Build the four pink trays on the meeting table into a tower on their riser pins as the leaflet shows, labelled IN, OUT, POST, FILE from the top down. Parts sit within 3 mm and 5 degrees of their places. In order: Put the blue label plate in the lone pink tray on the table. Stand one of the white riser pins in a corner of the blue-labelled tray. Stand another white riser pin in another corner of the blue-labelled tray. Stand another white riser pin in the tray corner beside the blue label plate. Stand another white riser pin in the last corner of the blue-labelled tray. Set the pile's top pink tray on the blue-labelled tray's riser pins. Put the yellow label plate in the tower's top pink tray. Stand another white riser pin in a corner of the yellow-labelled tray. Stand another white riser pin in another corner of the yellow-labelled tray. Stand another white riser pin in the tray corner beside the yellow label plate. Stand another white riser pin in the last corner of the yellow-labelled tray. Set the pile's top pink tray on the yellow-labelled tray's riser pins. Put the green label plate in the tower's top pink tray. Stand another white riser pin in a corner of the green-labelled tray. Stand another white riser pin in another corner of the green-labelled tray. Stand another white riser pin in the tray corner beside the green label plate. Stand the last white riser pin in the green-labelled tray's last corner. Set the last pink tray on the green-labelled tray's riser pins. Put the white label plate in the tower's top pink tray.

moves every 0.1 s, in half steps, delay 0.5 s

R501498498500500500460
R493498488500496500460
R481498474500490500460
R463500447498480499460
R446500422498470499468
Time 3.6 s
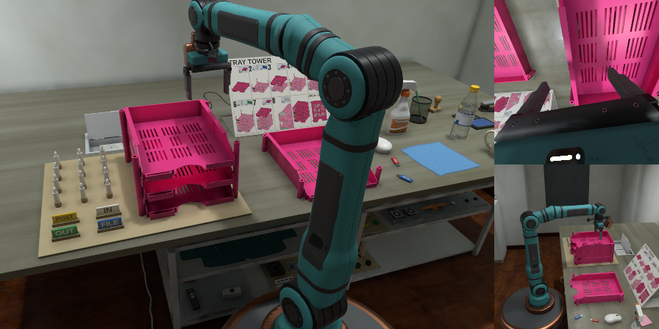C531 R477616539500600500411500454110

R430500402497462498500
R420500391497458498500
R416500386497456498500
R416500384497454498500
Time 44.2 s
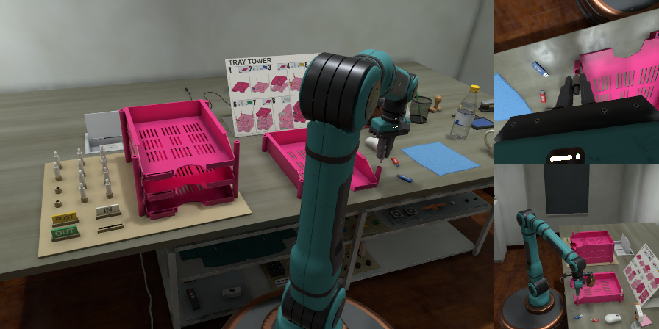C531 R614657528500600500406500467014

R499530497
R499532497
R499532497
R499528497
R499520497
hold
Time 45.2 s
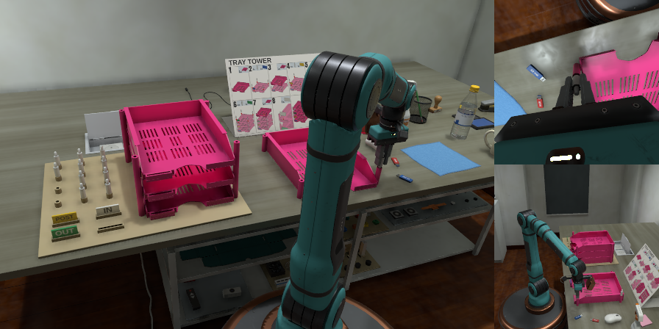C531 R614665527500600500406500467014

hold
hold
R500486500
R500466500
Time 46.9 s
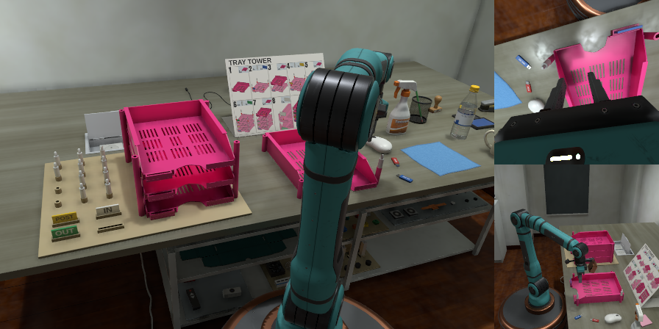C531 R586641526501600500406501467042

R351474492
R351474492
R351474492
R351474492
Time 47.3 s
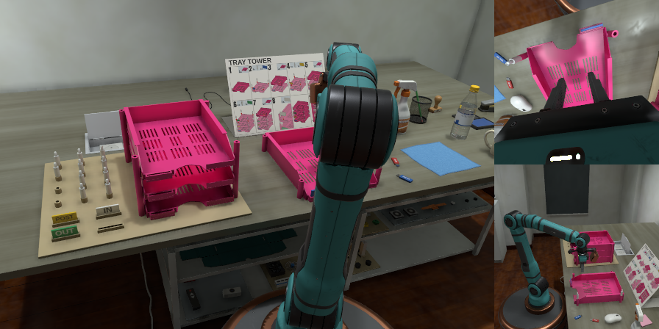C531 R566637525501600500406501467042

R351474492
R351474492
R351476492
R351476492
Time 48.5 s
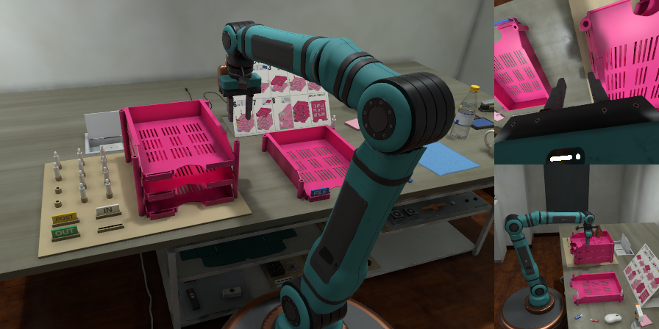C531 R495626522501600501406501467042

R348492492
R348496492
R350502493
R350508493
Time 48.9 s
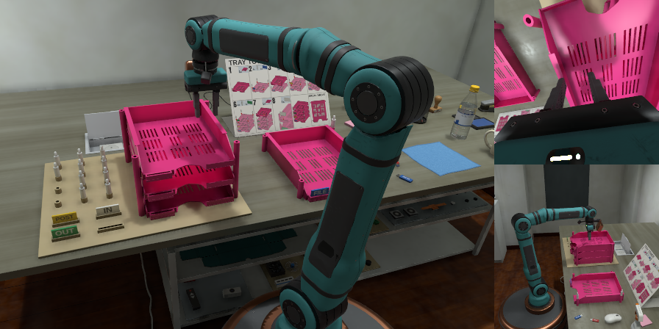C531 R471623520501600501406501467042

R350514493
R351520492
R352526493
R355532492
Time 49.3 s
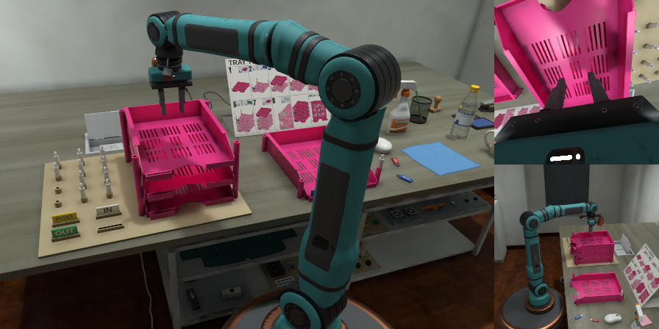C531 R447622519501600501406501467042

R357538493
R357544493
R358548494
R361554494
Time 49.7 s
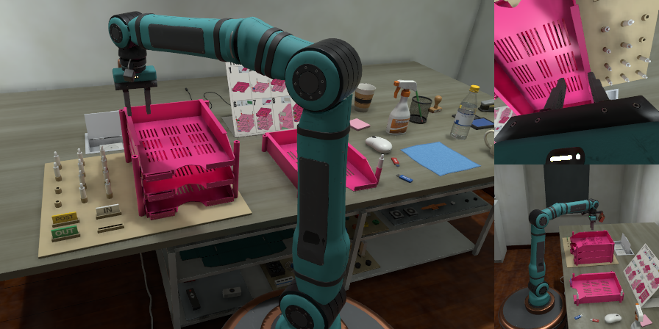C531 R423624518501600500406501467042

R366560494
R371568493
R378578493
R390588493
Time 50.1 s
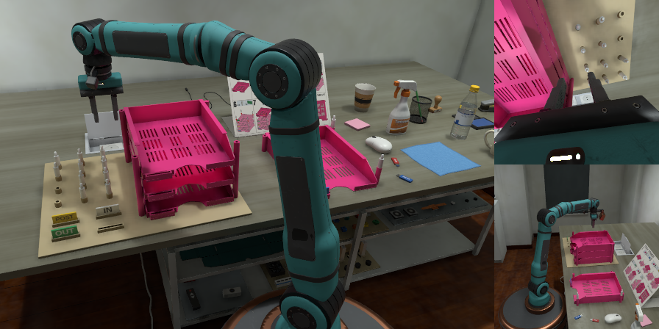C531 R400630516501600500406501467042

R406600494
R431598496
R459586497
R482560498
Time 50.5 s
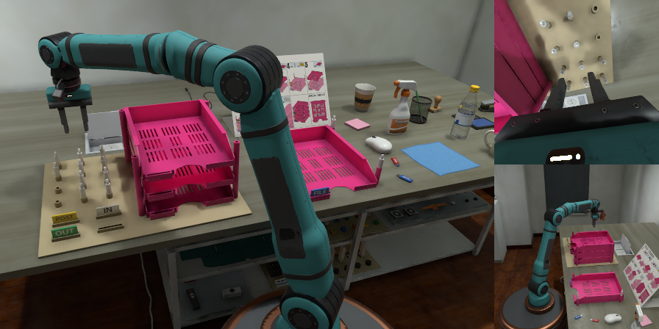C531 R378640516501600500406501467042

R496532500
hold
hold
hold
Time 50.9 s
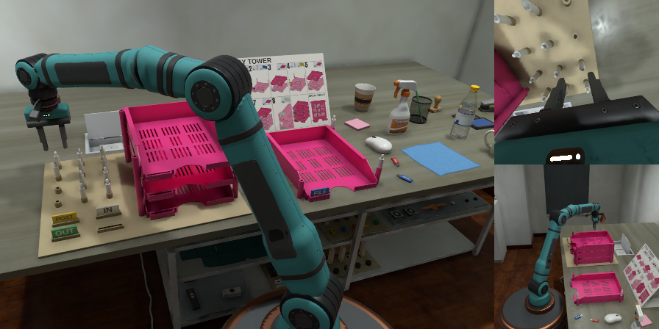C531 R363656515501600500406501467042

hold
hold
hold
R506496499
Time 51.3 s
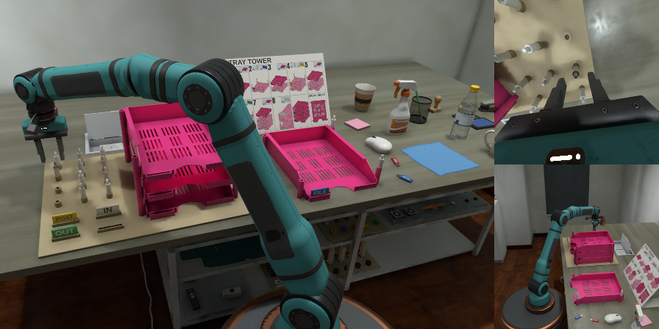C531 R361662515500600500406500467042

hold
hold
R504496500
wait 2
R503512499
R503530499
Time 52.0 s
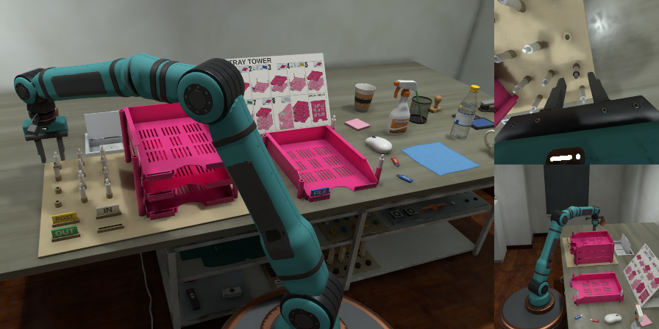C531 R362662515500600500406500467042

R503552499
R502560501
R502556501
R503542499
R501524498
hold
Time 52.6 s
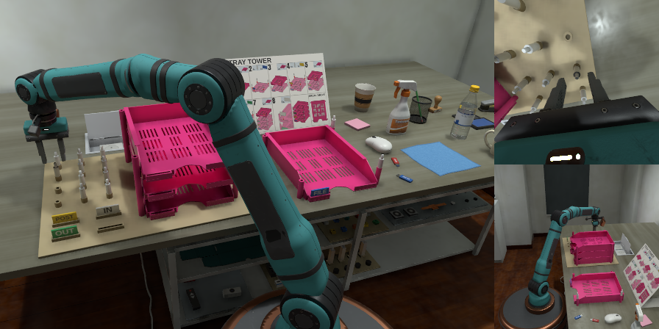C531 R362665515500600500406500467042

hold
R503498499500500500460
R503498499500500500460
R503498499500500500460
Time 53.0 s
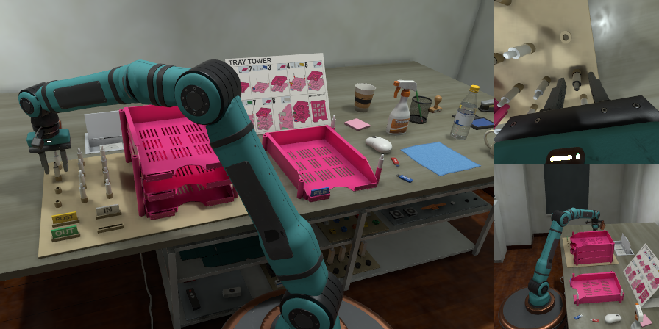C531 R362674515500600500406500467042

hold
hold
R503496499500500500479
hold
hold
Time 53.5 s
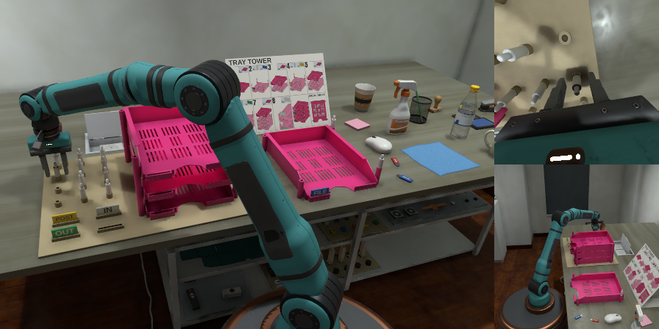C531 R362675515500600500406500467042

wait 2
R501476498
R506452499
R518418498
R537392498
R562378497
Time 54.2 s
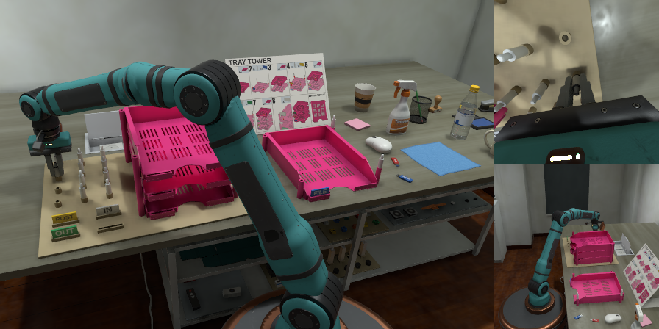C531 R362675515500600500406500467014

R581376495
R597382494
R605388492
R612394492
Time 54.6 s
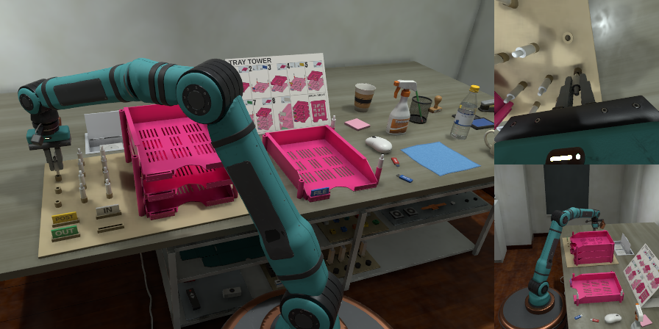C531 R364665515500600500406500467014

R617398492
R622406491
R630414491
R637426491
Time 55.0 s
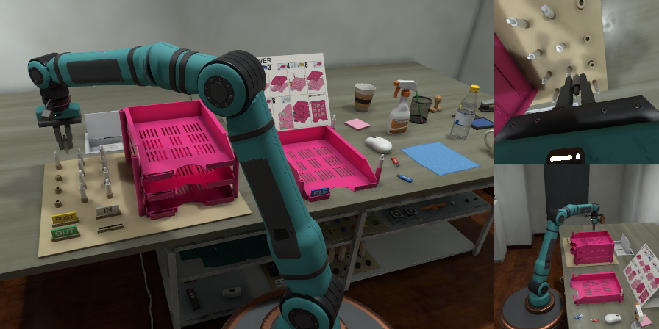C531 R377647514500600500406500467014

R641436491
R644446491
R647456490
R650464489
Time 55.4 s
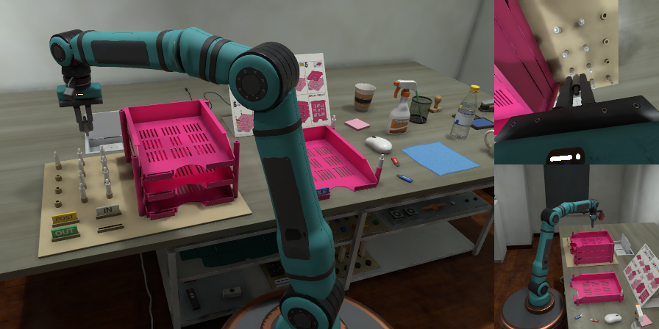C531 R396632513500600500406500467014

R652470489
R652478489
R652484489
R652490489
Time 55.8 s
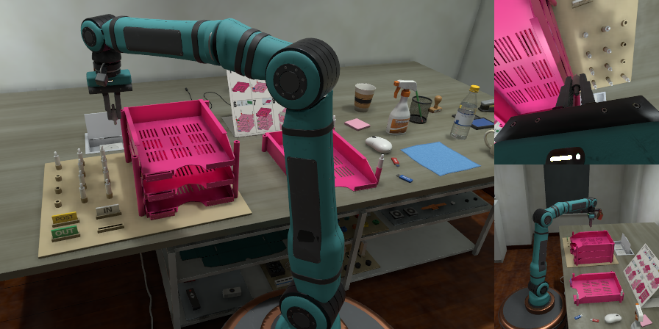C531 R419623512500600500406500467014

R654494490
R654496490
R654500490
R652504489
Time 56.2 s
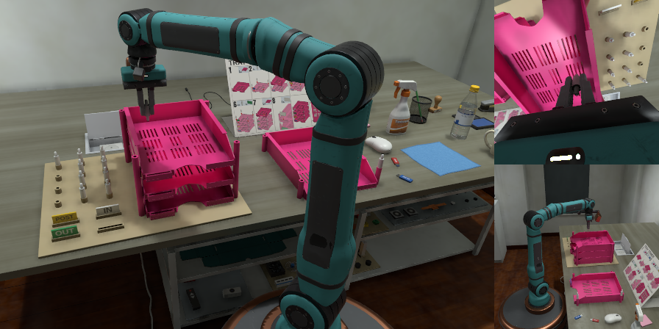C531 R443619511500600500406500467014

R652508489
R652514489
R652520489
R650528489
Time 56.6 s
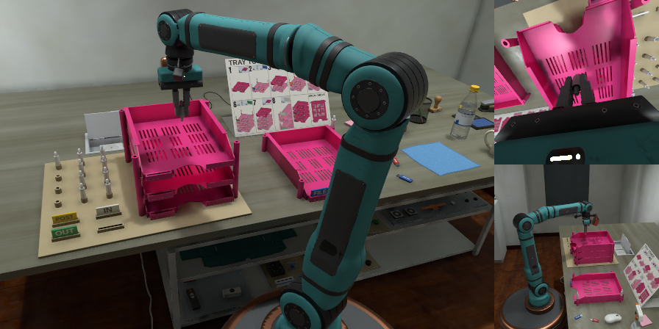C531 R467619509500600500406499467014

R648536488
R645544489
R642552490
R637562491
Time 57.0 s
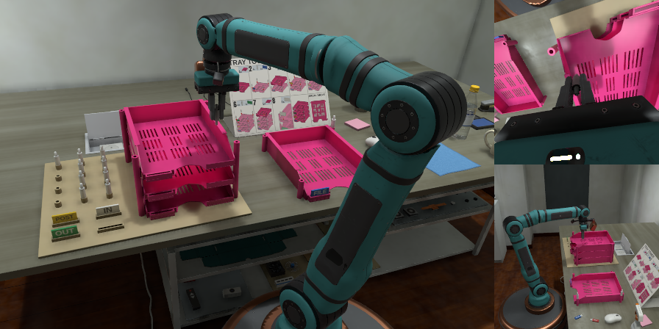C531 R494621508499600500406499467014

R634572491
R629580493
R624588492
R614594493
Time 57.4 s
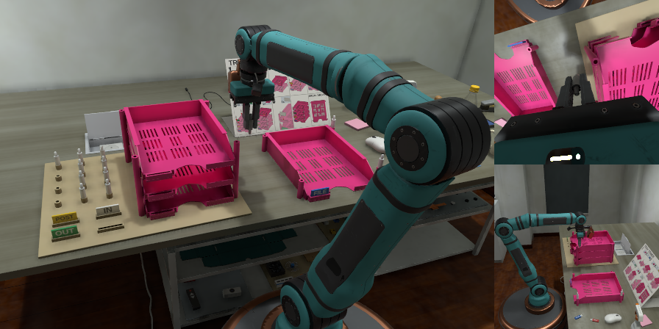C531 R514627506499600500406499467014

R603596492
R574588496
R547572497
R522546500
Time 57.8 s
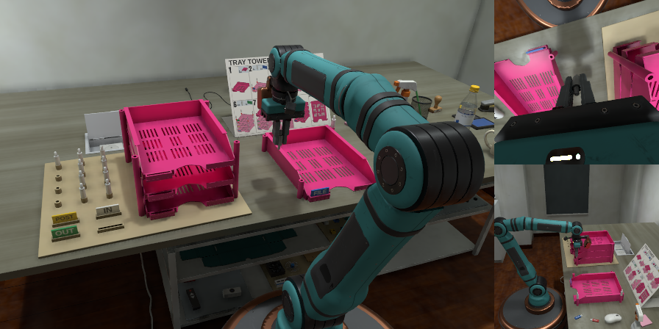C531 R537642505499600500406499467014

R510524499
hold
hold
hold
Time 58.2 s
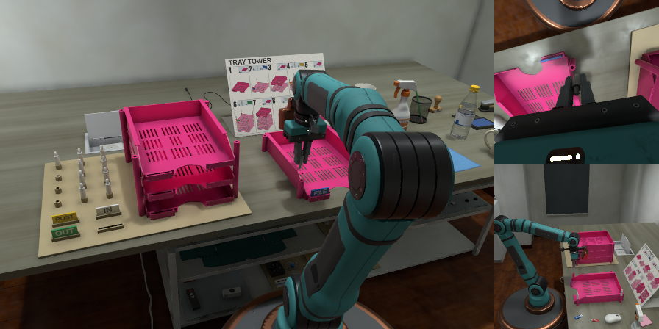C531 R548654504500600500406500467014

hold
hold
R500500500
hold
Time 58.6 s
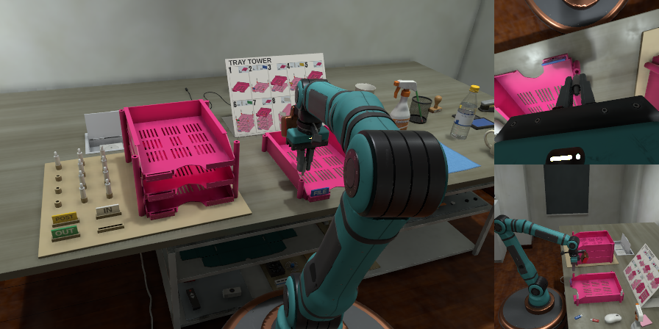C531 R549657505500600500406500467014

R498502499
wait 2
R500498500
hold
R500500500
R501508498
R501518498
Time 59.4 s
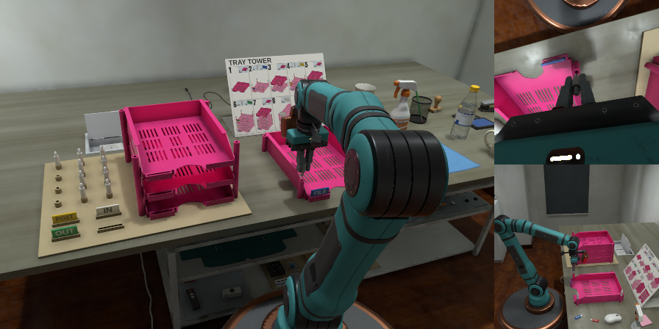C531 R549658505500600500406500467014

R503528499
R502532501
R500532500
R500528500
R501520498
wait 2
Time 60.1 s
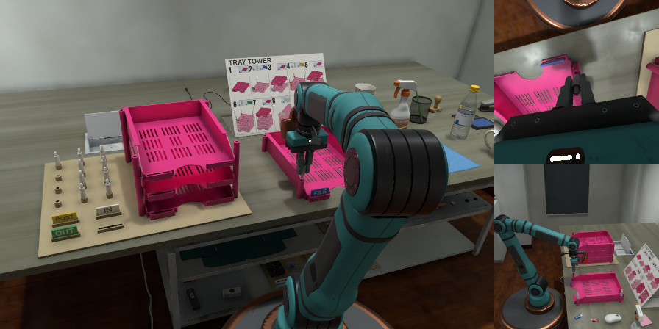C531 R549661505500600500406500467014

hold
R500500500500500500528
hold
hold
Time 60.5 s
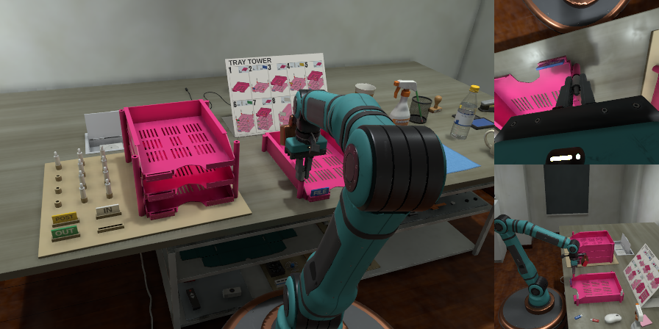C531 R549665505500600500406500467014

R501498498
R501494498
R501478498
R500454500
